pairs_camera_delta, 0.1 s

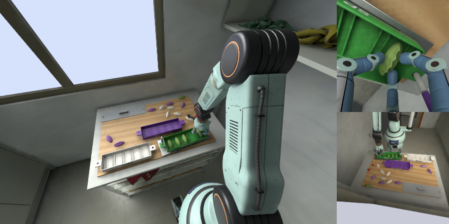R 213 132 775, 15 61 78, 92 -37 12, 26, tips 0 -23 146, 18 9 146, -18 9 146. Base. Camera 1552, 0 -65 -76

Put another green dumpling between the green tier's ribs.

position x=+1 y=+3 z=+3 grip=-15 thumb thumb_x=+0 thumb_y=+7 thumb_z=-3 index index_x=-1 index_y=-3 index_z=-1 middle middle_x=+2 middle_y=-4 middle_z=-1
